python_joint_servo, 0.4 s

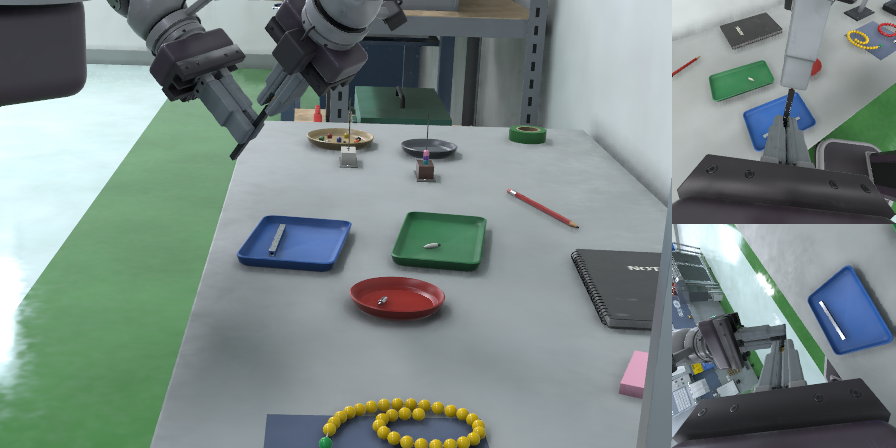R joints 5 39 28 93 73 46 104, 467 -70 977, 10 69 -72, 13 -73 -68, 5. L joints -6 41 44 74 85 47 17, 472 -19 936, 9 -75 -66, -99 0 -14, 6. Torso joints 806. Camera -375 -872 1201, 73 61 -30, 65 -76 3
right.servo_j([0.089, 0.683, 0.492, 1.624, 1.283, 0.808, 1.821])
right.gripper.move(0.005)
left.servo_j([-0.105, 0.720, 0.776, 1.291, 1.476, 0.828, 0.292])
left.gripper.move(0.006)
torso.move(0.806)

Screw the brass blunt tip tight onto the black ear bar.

right.servo_j([0.089, 0.753, 0.355, 1.718, 1.313, 0.799, 2.772])
right.gripper.move(0.000)
left.servo_j([-0.104, 0.721, 0.776, 1.291, 1.477, 0.829, 0.293])
left.gripper.move(0.000)
